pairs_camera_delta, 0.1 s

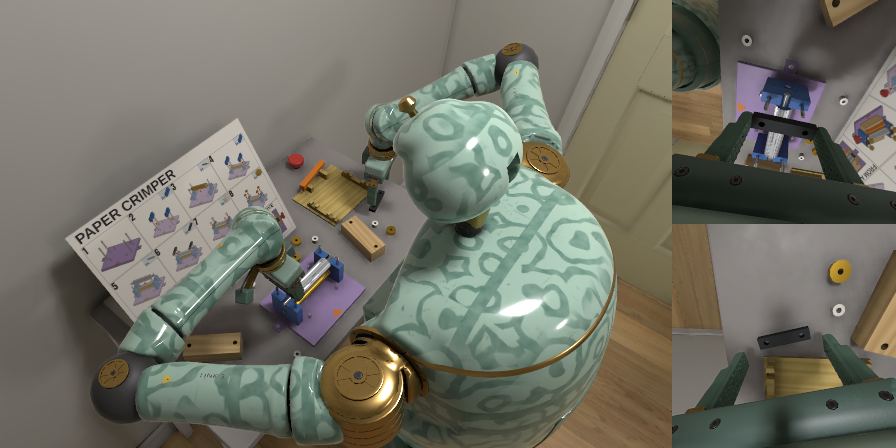R 107 -91 1283, -1 63 77, -40 71 -58, 87. L -104 117 1009, 12 49 87, -78 -49 39, 72. Base. Camera 996, 1 -63 -78

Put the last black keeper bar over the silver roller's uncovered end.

R: position x=-1 y=+0 z=+0 rotation rx=+0.4 ry=+0.3 rz=+0.0 | L: position x=+0 y=+0 z=+0 rotation rx=+0.0 ry=+0.1 rz=+0.0 grip=-11 | base forward=+0 left=+0 turn_left=+0.0
